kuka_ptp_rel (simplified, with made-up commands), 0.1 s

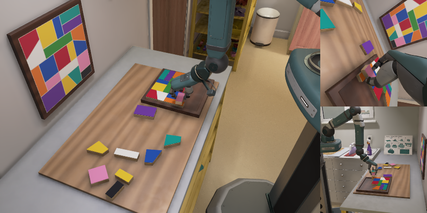R joints 26 54 130 -45 -28, 450 -196 77, -2 -31 -95, 100 -8 1, 13, tips 16 27 124, 15 66 125, 6 44 64. Torso joints 763. Base. Camera 492 621 746, 3 -75 -66, -100 -5 0

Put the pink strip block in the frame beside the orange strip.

PTP_REL {A1 1.60, A2 0.52, A3 0.38, A4 -0.92, A5 0.64}
GRIP(0.0)
